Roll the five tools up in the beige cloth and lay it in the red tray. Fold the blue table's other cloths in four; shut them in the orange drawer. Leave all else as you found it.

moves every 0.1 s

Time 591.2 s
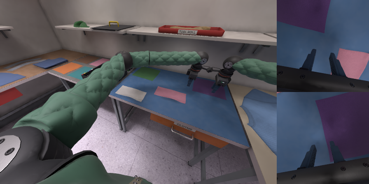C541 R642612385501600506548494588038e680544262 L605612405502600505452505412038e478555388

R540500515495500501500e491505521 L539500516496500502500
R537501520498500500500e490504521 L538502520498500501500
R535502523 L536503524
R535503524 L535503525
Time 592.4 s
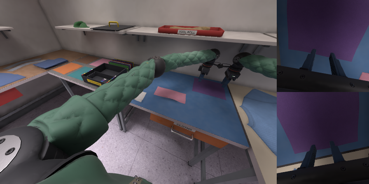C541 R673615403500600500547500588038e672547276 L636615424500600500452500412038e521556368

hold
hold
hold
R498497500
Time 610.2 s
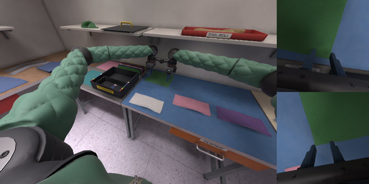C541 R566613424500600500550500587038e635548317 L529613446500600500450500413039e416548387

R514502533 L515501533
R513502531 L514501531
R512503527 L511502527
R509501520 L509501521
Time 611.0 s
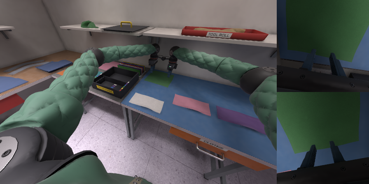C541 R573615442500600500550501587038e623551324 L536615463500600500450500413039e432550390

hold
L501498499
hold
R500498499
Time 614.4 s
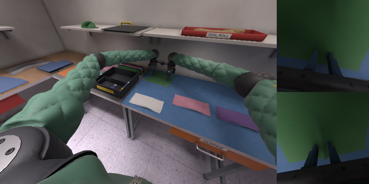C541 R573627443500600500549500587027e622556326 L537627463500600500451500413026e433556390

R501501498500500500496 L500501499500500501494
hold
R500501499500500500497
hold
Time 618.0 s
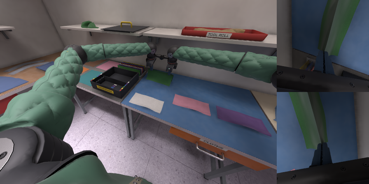C541 R569604431514595529546468583002e638539314 L532603452514594529454533417002e408545385

R494484482504500498500 L494485482
R494488480502500499500 L494488480
R494489481 L494488480501500500500
R493489480 L493489479
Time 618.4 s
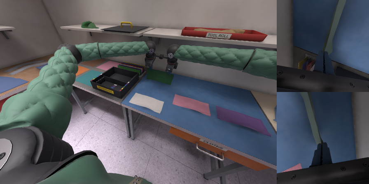C541 R566599424516593533545463581002e642534311 L529598444516593533455537419002e401543383

R493491479 L492491479e492499497
R493494478500500499500 L492494479500500499500e492500497
R493499478501500499500 L493499479501501499500e492502497
R492503480502500499500 L493504480502500499500
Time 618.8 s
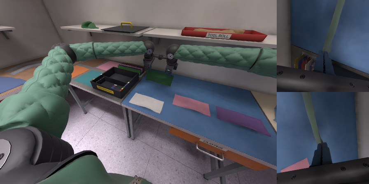C541 R563597415517592534545462581002e644532309 L526596436517592534455538419002e396542381

R493509483503500499500 L494509482503500499500
R495513484504500498500 L494513484504500498500
R495515485505500498500 L494515485505500498500
R494515485504500498500e499507502 L494515484505500498500
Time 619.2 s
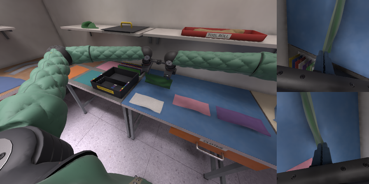C541 R560602409519590539544456578002e646534307 L523602429519590539456544421002e390545378

R494514484504500498500 L495514484504500498500
R494513484504500498500 L494513484504500498500
R495514484504500498500 L494512484504500498500
R495513484504500498500 L494513484504500498500
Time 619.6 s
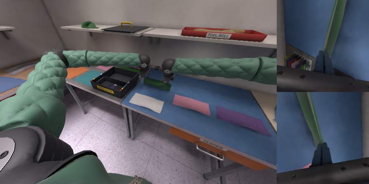C541 R558608403522587545543451576002e647536307 L521608423522587545458550424002e385549376

R494513483504500498500 L494513483504500498500e491508496
R494513484504500498500 L494513483505500498500
R494513484505500498500e497509504 L494512483505500498500
R493512483505500498500e497507504 L493512483504500498500
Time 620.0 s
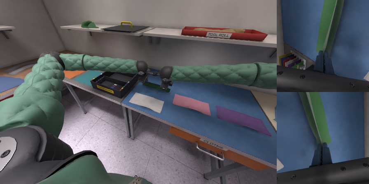C541 R555614396524583550541444572002e648538307 L518614416524583550459556428002e381552374

R493512483504500498500 L493512483504500498500
R493513482503500498500 L493512482504500498500
R493510482503500498500 L493510482504500498500
R493509482503500498500 L493510481503500499500
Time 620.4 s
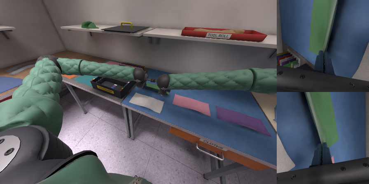C541 R552620390527580554539440569002e647541308 L515619409527579555461561431002e376556371

R494509482503500499500 L494509482503500499500
R495508484503500499500 L494507484502500499500
R496506488 L495505488502500499500
R497503492501500499500e496503504 L497503492
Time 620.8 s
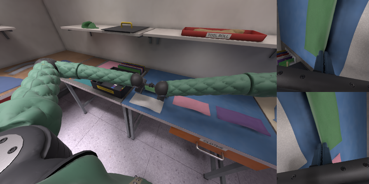C541 R550624384528577558538436567002e647544309 L512623403528577557462564433002e373559369

R499501495 L499501495
hold
hold
hold
hold
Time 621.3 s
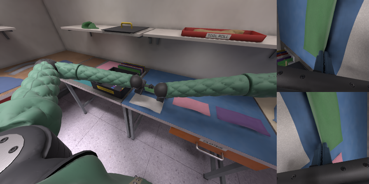C541 R549625383528577558538436567002e646544309 L512624402528577558462564433002e373559369

hold
hold
L500499498
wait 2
L500498499
hold
R501498499500500500507 L500498500500500500510
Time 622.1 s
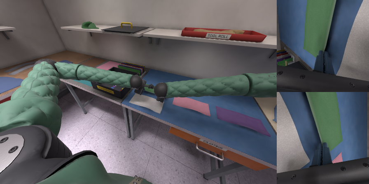C541 R549625383528577558538436567002e646544309 L512624402528577558462564433002e373559369

R501497500 L501497501500500500507
R501496501501500500512 L502496501501500500504
R501496501 L502496501
R502493497500500500504 L501494498500500500510
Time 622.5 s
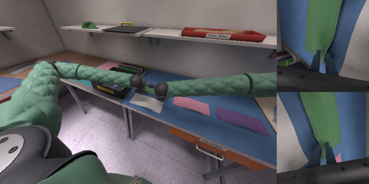C541 R550624383528576558538436566018e646544309 L512624403528576558462564434018e373559369

R501485491 L499488492
R506477483497502503504 L501482485501500499505
R516472476493504507500 L506478480502499498500
R527471474489506509504e531487468 L511477476503499497505
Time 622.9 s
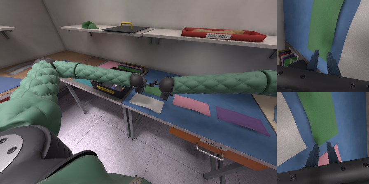C541 R554614376525582551544443569026e652540303 L514616397529575559464566434028e373558369

R533474476488506510500 L515477475503498497500e516495510
R537480482489507510500 L518480476503498497503
R544488489491508508500e530501464 L521483477503498497500
R549493495491509507504e527502466 L524488477
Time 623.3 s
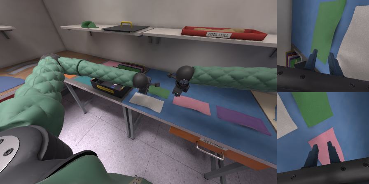C541 R571607370519591536558460571030e665537287 L521608387531571563469571436031e380555374

R551497497491509507500e524505467 L528493478
R550498497491510507500e521508469 L530498479500500500504
R550496498492510506500e518506471 L531497480
R550496498492509506504e516507473 L531497480
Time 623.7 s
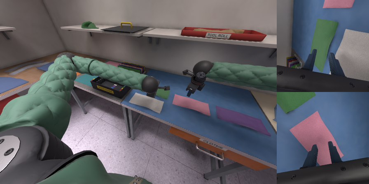C541 R592606369514597522571475566034e675537273 L533607379531571563469571436035e396555382

R549496497492509506500e515508474 L531497481
R550496497492509507500e512507477 L532497480500500500503
R549497498492509507500e510507480 L531499480
R548496499492509506503e508506483 L530498481e543510509
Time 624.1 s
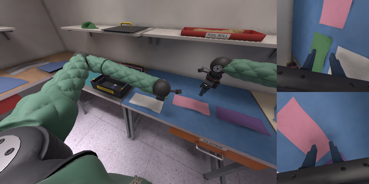C541 R613606369505599509581490558037e680540261 L546607371531571563469570436038e414555388

R543496498493508505500e506506488 L527498482e538509509
R534496498494507504500e504506492 L521498485
R525496499496505503500e502504496 L515498489
R514497500498503502500 L508498494500500500503
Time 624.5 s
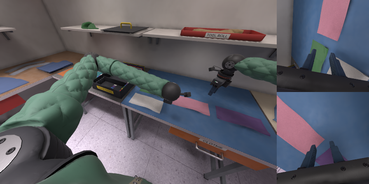C541 R626605368500600501586500551037e683541255 L555607366531571563469570436038e427557391

hold
L499498499
hold
R499498499
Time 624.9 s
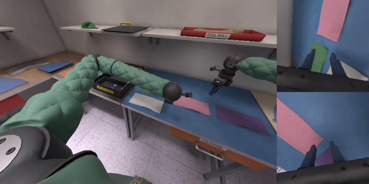C541 R627605368499600501586500551037e683541255 L555607365531571563469570436041e429557391

hold
hold
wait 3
R498498500 L498499500
R497498501
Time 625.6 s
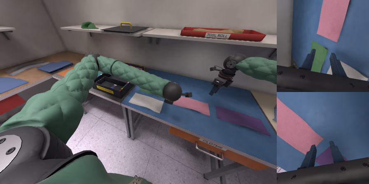C541 R627605368499600501586500551037e683541255 L555607365531571563469570436041e429557391

L498499500
hold
hold
hold
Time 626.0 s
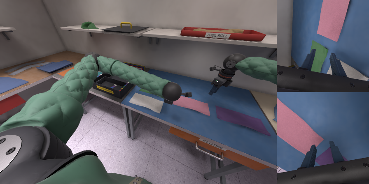C541 R626605369499600501586500551037e683541255 L555607365531571563469570436041e429557391

B495497500
B485492499
B475485499
R500495495500500500500 B466480498
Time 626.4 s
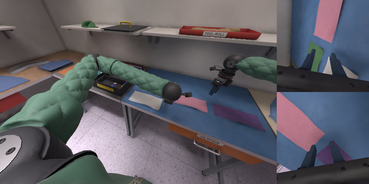C541 R626604368500600500586500551037e683541256 L555607364531571563469570436041e429557391

B456475497
B450471496
B444467496
B443466496
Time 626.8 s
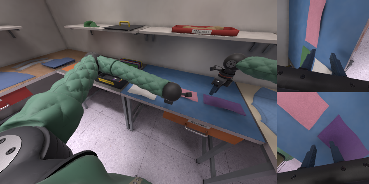C541 R626604368499600500586500551037e683541259 L555607365531571563469570436041e428557394

B442466496
B444467495
B448470496
B453473496
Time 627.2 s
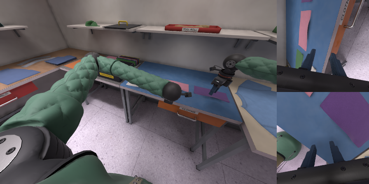C541 R626605369499600500586501551037e682541259 L555607366531571563469570436041e428557394

R498499500 B462478497
B472484498
B482489499
hold
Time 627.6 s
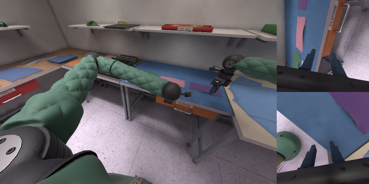C540 R626605370499600500586500551037e682541258 L555607367531571563469570436041e428558392

hold
hold
hold
hold
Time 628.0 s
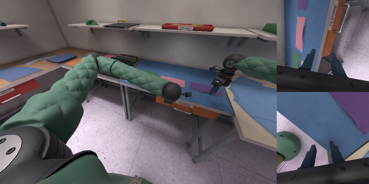C541 R626605369499600500586501551037e683541255 L555607365531571563469570436041e428557390

hold
hold
hold
R501499504500503500500 L503504498501500499500
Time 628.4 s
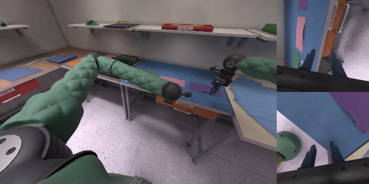C541 R626605369499600500586501550037e683541255 L555607366531571564469571436041e429557391

R503500509500507500500 L508510496503500498500
R506501514500510500500 L513517494504500498500
R508502517500512500500 L516520493505500497500
R508502519500514499500 L517523493506500496500
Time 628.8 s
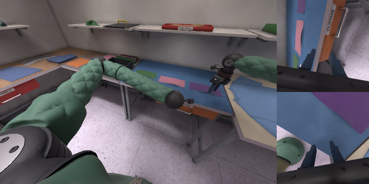C541 R630606375499600500593501536037e681542259 L561615363533566568472575441041e436563391

R508502519500514499500 L516523493506500496500
R507501520500514500500e491502520 L516523492505500497500e523519499
R508501519501514500500e491501519 L517522492505500497500e523517499
R508501519501514499500 L517523492506500497500e525520497
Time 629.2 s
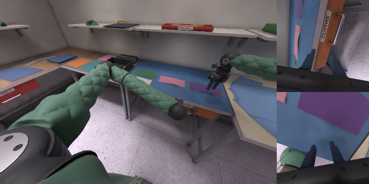C541 R633607384499600500599501516037e679542265 L569625360536559573475581447041e446571391

R508502519500513499500 L516523492506500497497e522521497
R508502520500513500500 L517522492505500496500e523519496
R507501520500514500500 L517523492505500496500
R508501519500514499500 L517522494506500496500
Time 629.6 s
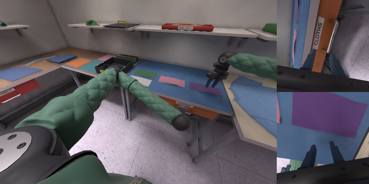C541 R637609392499600499600501496037e676542271 L576636357539551577480586454038e456579389

R508501519501514499500 L516522496505500497500
R508501519501514500500 L515521503504500498500
R508501519500514500500 L515521510504500498500e511511496
R507502520500513499500 L515519516504501498500e508508497
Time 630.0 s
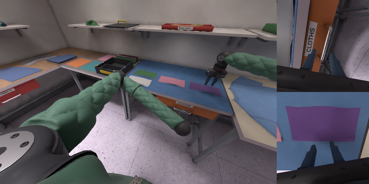C541 R641610401500600499597500476037e672544277 L583645360540544580483590459038e463586387

R507502519500513499500 L514518518503501498497e506508497
R507502518500513500500 L512515519e503507498
R507500516501512500500 L510511518e502504498
R505500511501509499500 L507507514
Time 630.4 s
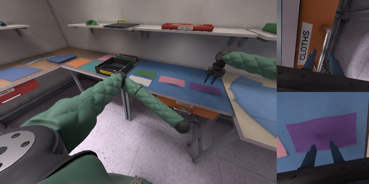C541 R644612408500600500591500459037e668544283 L588652367541542581484591461035e465588386

R503499507500506499500 L504504510
R500499503 L502502505
hold
R499498500501500500500
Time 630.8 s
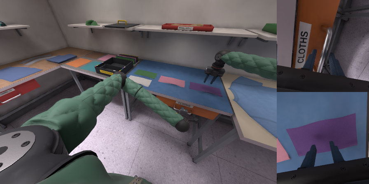C541 R645612409500600499590500456037e667545285 L589653370541542581484591461035e465588386

hold
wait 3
R500498499 L499498499
R500498498 L500498498
R500498497
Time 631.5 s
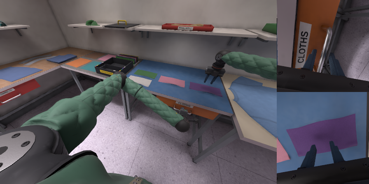C541 R645612409500600500590500456037e667545284 L590653369541542581484591461035e465588386

hold
hold
hold
L500498500500500500465
hold
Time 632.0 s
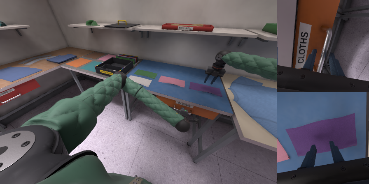C541 R645612409500600500590500456037e668545284 L590653369541542581483591461035e465588386

hold
L499499499
hold
hold
hold
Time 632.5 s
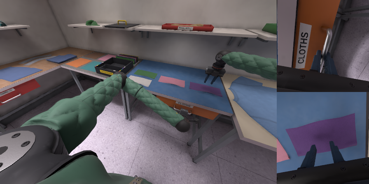C541 R645612409500600500590500456037e668545284 L590653369541542581483591461012e465588386

R499498500
hold
hold
L497499495
L494499489
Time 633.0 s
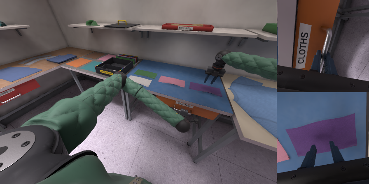C541 R645612409500600500590500456037e668545284 L589653368541542581483591461012e465588386

L491499483499499500500
L490499480e502505499
L489499479498500500500
L490499479
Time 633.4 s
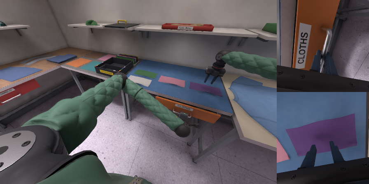C541 R645612409500600500590500456037e667545284 L585652360541543581483590460012e466589385

L489499479
L489499478498500500500e500507498
L489499479e501506498
L490499480498500500500e500507498
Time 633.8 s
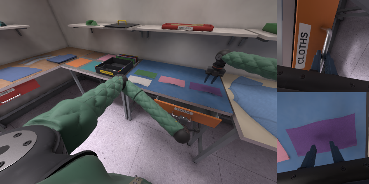C541 R645612409500600500590500456037e667545284 L581652352540544580482590459012e467592384

L489499479e501508497
L489499479498500500500e501508497
L489499479e502509496
L490499480498500500500e501510496
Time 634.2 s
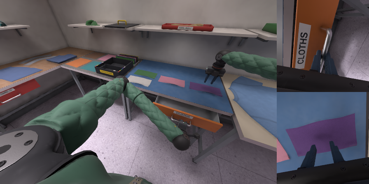C541 R645612409500600500590500456037e667545284 L578653343540546580482589458012e468594383

L490499480e501509497
L489499479498500500500e502509496
L489499479e502509496
L489499479498500500500e502509496
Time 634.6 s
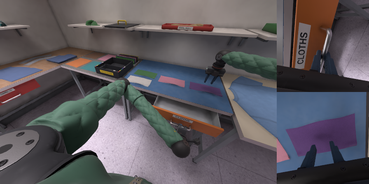C541 R645612409500600500590500456037e667545284 L574653335540547579481588457012e470598382

L489499478498500500500e502509496
L489499479498500500500e501510496
L489499480498500500500e501510496
L489499480e502510496
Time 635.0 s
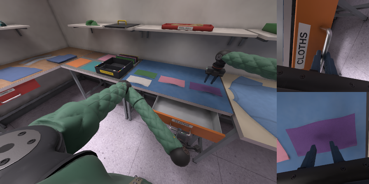C541 R645612409500600500590500456037e667545284 L570653326539548578480588456012e472601380

L490499481498500500500e502508496
L491499483
L493499487
L494499491
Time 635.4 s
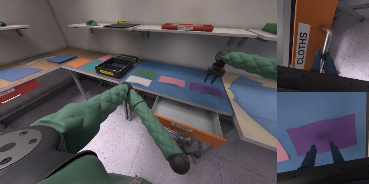C541 R645612409500600500590500456037e667545284 L567653320539549578480587455012e475605378

L496499495
hold
L498499499
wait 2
L497499497498500500500
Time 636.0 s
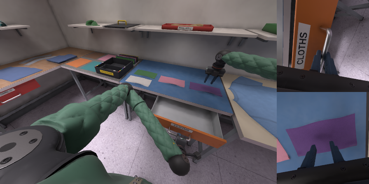C541 R645612409500600500590500456037e667545284 L566653320539549578480587455012e475605378

L496499494
L495499491497500501500
L494500489496500501500
L494500488496500501500
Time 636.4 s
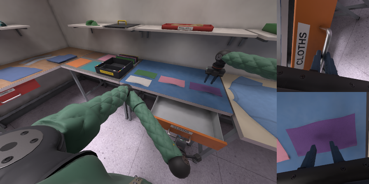C541 R645612409500600500590500456037e667545284 L565653316538553576478585452012e475607377

L494500487496500501500e500504498
L494500487496500502500e509490502
L494500487496500502500e517478505
L494500488496500502500e516478505
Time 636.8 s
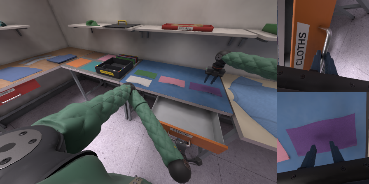C541 R645612409500600500590500456037e668545284 L563653311537557573477582448012e480604377

L494500488496500502500e512484503
L494500488496500502500e509488502
L494500488496500501500e509489501
L494500487496500501500e508491501
